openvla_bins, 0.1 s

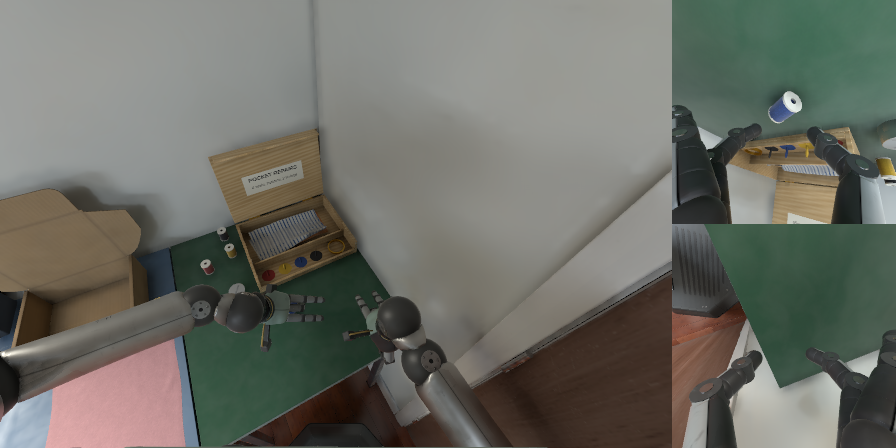R 106 283 711, -3 49 87, -25 -85 47, 50, tips 0 -35 145, 23 103 129, 0 33 146, -23 102 129. L -135 220 775, 20 21 96, -97 -6 22, 52, tips 0 36 145, 23 -101 131, 0 -34 146, -23 -98 133. Base. Head 0 49. Camera 792, 0 -65 -76

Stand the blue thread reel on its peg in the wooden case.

128 128 128 128 128 128 100 128 128 128 128 128 128 128 128 128 128 128 128 127 129 128 132 135 141 106 128 128 128 128 128 128 128 128 128 128 128 128 128 128 128 128 128
